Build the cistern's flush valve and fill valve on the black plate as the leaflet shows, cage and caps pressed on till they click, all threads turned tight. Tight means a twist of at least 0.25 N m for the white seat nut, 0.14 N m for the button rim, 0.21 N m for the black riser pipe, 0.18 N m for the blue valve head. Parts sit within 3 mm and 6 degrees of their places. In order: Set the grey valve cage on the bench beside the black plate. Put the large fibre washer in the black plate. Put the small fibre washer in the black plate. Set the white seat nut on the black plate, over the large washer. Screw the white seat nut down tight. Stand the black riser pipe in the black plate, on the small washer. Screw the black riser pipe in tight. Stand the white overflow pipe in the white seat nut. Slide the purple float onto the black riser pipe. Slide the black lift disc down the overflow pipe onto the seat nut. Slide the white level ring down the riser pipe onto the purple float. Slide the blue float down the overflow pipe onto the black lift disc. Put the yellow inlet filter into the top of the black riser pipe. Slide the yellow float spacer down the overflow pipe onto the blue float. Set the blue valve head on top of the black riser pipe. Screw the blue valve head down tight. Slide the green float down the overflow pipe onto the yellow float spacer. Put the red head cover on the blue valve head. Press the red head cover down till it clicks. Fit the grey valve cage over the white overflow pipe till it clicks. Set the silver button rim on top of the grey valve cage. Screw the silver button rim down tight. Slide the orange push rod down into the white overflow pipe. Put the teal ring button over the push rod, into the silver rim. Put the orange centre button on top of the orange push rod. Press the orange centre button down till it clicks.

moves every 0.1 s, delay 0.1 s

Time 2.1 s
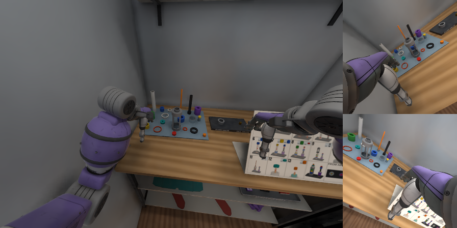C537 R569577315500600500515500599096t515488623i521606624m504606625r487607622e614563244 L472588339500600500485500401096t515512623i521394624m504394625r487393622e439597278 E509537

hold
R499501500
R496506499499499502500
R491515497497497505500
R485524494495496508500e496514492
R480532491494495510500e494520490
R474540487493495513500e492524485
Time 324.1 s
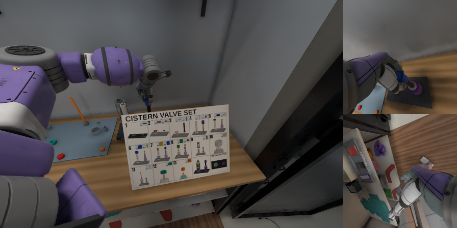C537 R529666226425512565521597506096t515488623i521606624m504606625r487607622e541586139 L467580382501600500561499420027t515475624i524433626m505433625r490457557e419521321 E535537

L500501500500537500500m500513495
L500501500500549499500
L500501500500552499500
L500501499500552500500
L500501499500552500500
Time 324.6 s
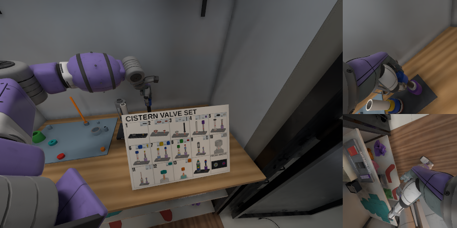C537 R529666226425512565521597506096t515488623i521606624m504606625r487607622e541586139 L467580382500600499484499401027t516476624i524434626m505434625r489457556e404529311 E535537

L500501499500553500500
L500501499499553500500
L500501500499552500500
L500501500499552499500
L500501499499552499500
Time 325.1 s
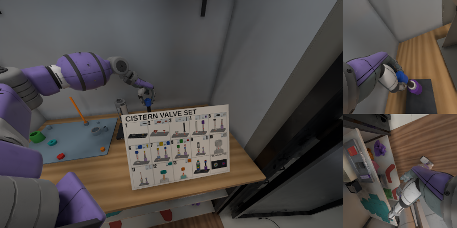C537 R529666226425512565521597506096t515488623i521606624m504606625r487607622e541586139 L467581382499600499416499446027t516475624i524433626m505434625r489457556e404530310 E535537

L500501499499552499500
L500500499500536500500
L501500499500517500500
Lt501471490m501511496
hold
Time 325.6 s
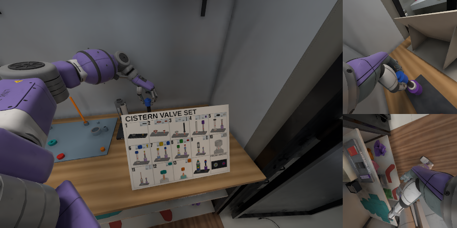C537 R529666226425512565521597506096t515488623i521606624m504606625r487607622e541586139 L467581382500600500400500504027t516476624i524434626m505434625r489457556e416529319 E535537

Lt501475492i498514496m501510497
L500500500500501500500t501489498i499506499m500504499
Lt501500500i500499500m499500500
L500501500500501500500t501501500i500499500m499499500
Lt500501500i500498500m499498500
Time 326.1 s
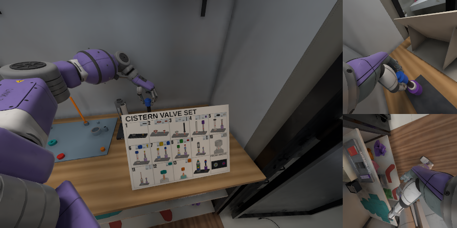C537 R529666226425512565521597506096t515488623i521606624m504606625r487607622e541586139 L468580382500600500400500504030t516477625i524432626m505433626r489457556e416529320 E535537

L500501500500483501500t500502500i500498500m500498500
L500500500500461501500t500504500i499495500m500496500
L499499500500450500500t500505499i499493499m501494499r500502504
L500499500501452499500t500503500i500495499m501495500r500501505
L501499500501453499500t499500500r501501505
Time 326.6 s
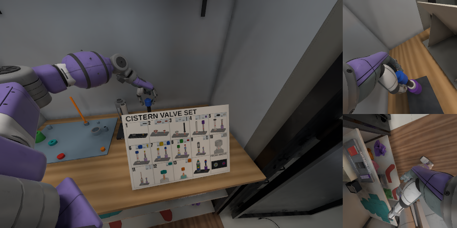C537 R529666226425512565521597506096t515488623i521606624m504606625r487607622e541586139 L467581382499600499411498455040t515482624i523426626m505427625r489458557e407530314 E535537

L501499500500455499500t500499500r501501506
L499500501500455499500
L499500501500453500500t500499500i500501500r500501504e503496504
L499500501500450500500
Re501500500 L500499501500446500500e520487517
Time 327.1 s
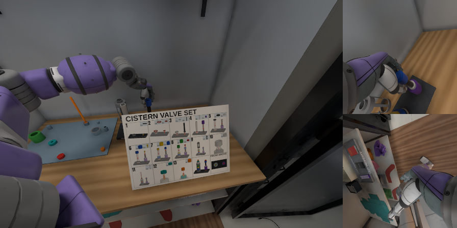C537 R529666226425512565521597506096t515488623i521606624m504606625r487607622e541586139 L467581382500600499472499404041t515481624i524425625m506425626r490459565e403531309 E535537

L500501501500444500500
L500499501501443501500r500500501
L499500500500443501500e542488526
L500500499499443501500
L500500499499444501500e548491521
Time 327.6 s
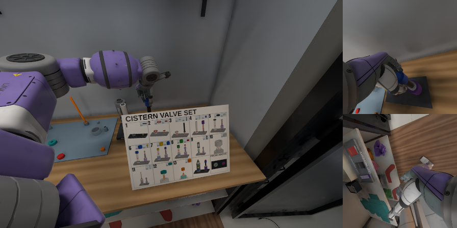C537 R529666226425512565521597506096t515488623i521606624m504606625r487607622e541586139 L467581382501600500565499424040t515481624i524426625m506425626r490459566e418525320 E535537

L500501499499442501500
L500500500500443500500
L501501499500457500500e537500510
L501500499500479501500
L500499499
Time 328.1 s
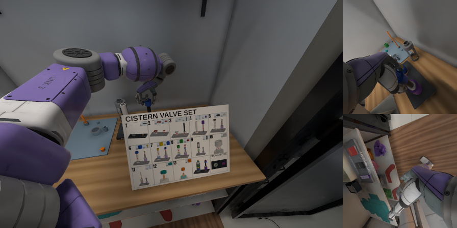C537 R529666226425512565521597506096t515488623i521606624m504606625r487607622e541586139 L467581382501600501600499502040t515481624i524426625m506425626r490459566e440524328 E535537

L499500499499500500500
hold
Lm501501500
Lt500495500i500505500m501505500
L500500501500501500500
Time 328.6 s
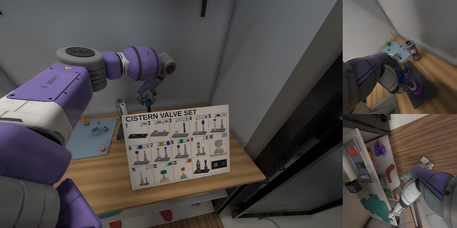C537 R529666226425512565521597506096t515488623i521606624m504606625r487607622e541586139 L467581382500600500600500503040t515481624i524426625m506426626r490459566e442523329 E535537

Lt500495500i500505500m500506500
L500500501500502500500t500501500i500505500m500506500
Lt500501500i500505500m500506500
L500500500500502500500t500498500i499501500m500501500
Lt501485497i499504499m499504498r500500498
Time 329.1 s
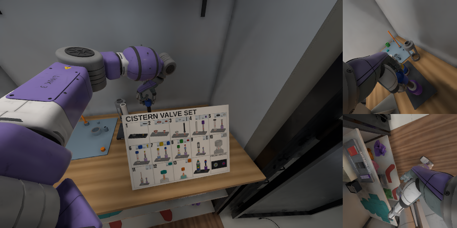C537 R529666226425512565521597506096t515488623i521606624m504606625r487607622e541586139 L467581382500600500600500501031t515479625i524433626m507433626r490459566e442523329 E535537

L501500500500502500500t502474493i498509497m499509496r500500497
L501500500500515500500t503470490i498513496m499513494
L500500501500535500500t503472491r500500497
L499500501501550499500t503472491i498515496m500515494r500500497
L499500501501555499500e453499484
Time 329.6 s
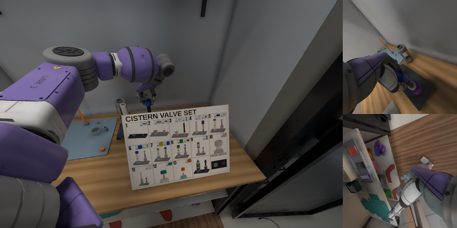C537 R529666226425512565521598506096t515488623i521606624m504606625r487607622e541586139 L467581383500600500595500468027t515475624i523432625m505433625r490459563e436523328 E535537

L500500501500555500500r500500497
L501500501500556500500
L501500501500555500500
L500500501500555500500t502471490m500513495r500499497
L501500501500553500500
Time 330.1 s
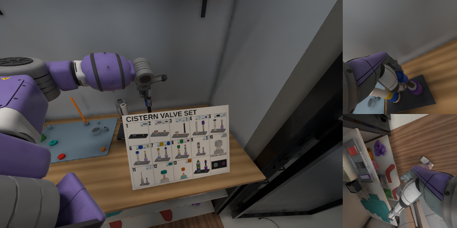C537 R529667226425512565521597506096t515488623i521606624m504606625r487607622e542586140 L468582383500600499525499403027t515476624i523433625m506434625r490459559e413527317 E535537

L501500500500553499500
L501500500500549499500r500499499
L500500501500547500500
L501500501500546500500
L501500500500545500500
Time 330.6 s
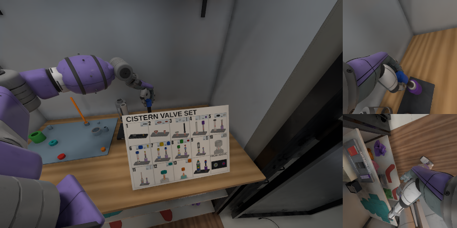C537 R529667226425512565521597506096t515488623i521606624m504606625r487607622e541586140 L468582383500600499441499419027t515476624i523433626m506434625r490458556e403531309 E535537

L501500500500545500500e513495512
L500500500500547500500
L500500500500552500500
L501500500500545500500e535495524
L502500500500526499500t500472490r500499499
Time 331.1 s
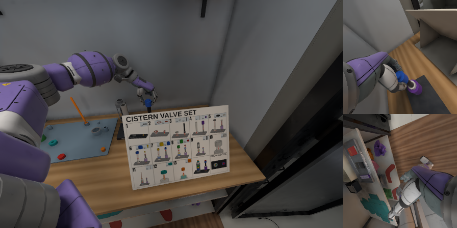C537 R529667226425512565521597506096t515488623i521606624m504606625r487607622e541586140 L468582383500600499400500490027t516475624i524433626m506434625r490458556e411530316 E535537

hold
hold
hold
L501500500500501501500t499484496i499508498m500507497
Lt500498500i500501500m500501500
L501500500500502501500t500501500i500499500m500499500
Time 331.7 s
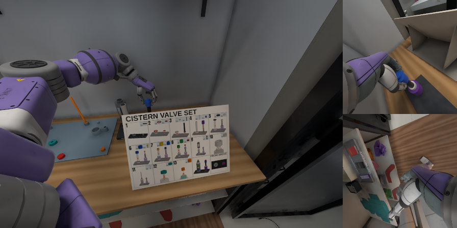C537 R529666226425512565521597506096t515488623i521606624m504606625r487607622e541586139 L468581383501600500400501504028t516476624i524433626m506434625r490457555e417528320 E535537

L500500500500498501500t500501500i500498500m500498500
L500501500499480501500t499501500i500498500m500498500
L499501500499461501500t499501500i500497500m500497500
L499500499500452500500t499504500i500494500m500493500r500502503
L500499499501453500500i500495500r500503506
